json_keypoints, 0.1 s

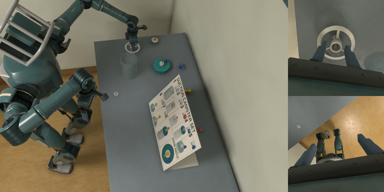R 377 -176 397, 0 0 -100, 0 -100 0, 110. L 419 510 59, 0 1 -100, 38 -92 -1, 47. Base. Camera 690 -770 1502, -7 53 -84, 98 19 4
{"right": {"points": [377.4, -176.2, 517.4, 377.4, -111.2, 397.4, 377.4, -241.2, 397.4]}, "left": {"points": [419.2, 508.9, 178.6, 431.6, 479.0, 58.3, 406.0, 540.4, 58.8]}, "base": [0.0, 0.0, 0.000]}

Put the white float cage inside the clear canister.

{"right": {"points": [377.4, -176.3, 517.4, 377.3, -111.2, 397.4, 377.4, -241.2, 397.4]}, "left": {"points": [419.1, 509.0, 179.6, 427.2, 489.6, 59.4, 410.5, 529.8, 59.7]}, "base": [-0.2, 0.0, 0.000]}
